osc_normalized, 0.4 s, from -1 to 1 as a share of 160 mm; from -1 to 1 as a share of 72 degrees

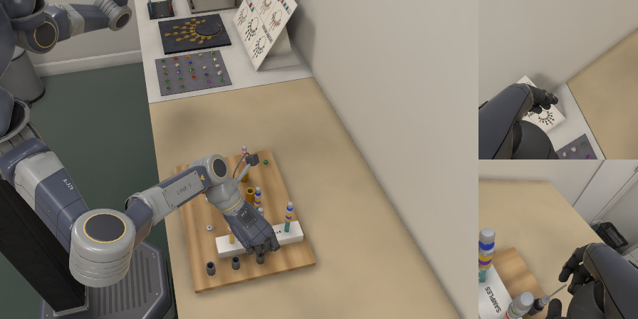R 545 -338 122, 15 5 -99, 50 -86 3, 13, tips 17 27 106, 18 67 108, 6 44 74, -10 40 66, -21 39 60. L 505 337 417, 0 0 -100, -100 0 0, 96, tips 15 12 123, 21 -106 124, 4 -106 125, -13 -107 122, -28 -104 102. Base. Camera 390 -814 974, 15 65 -74, 97 -23 -1

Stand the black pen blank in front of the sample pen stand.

[0.003, -0.003, -0.076, 0.000, 0.000, 0.000, 0.72, 0.000, 0.000, 0.000, 0.000, 0.000, 0.000, 0.000, 0.000, 0.000, 0.000, 0.000, 0.000, 0.000, 0.000, 0.000, 0.001, 0.003, -0.001, 0.000, 0.000, 0.000, -1.00, 0.000, 0.000, 0.000, 0.000, 0.000, 0.000, 0.000, 0.000, 0.000, 0.000, 0.000, 0.000, 0.000, 0.000, 0.000, 0.000, 0.000, 0.000]
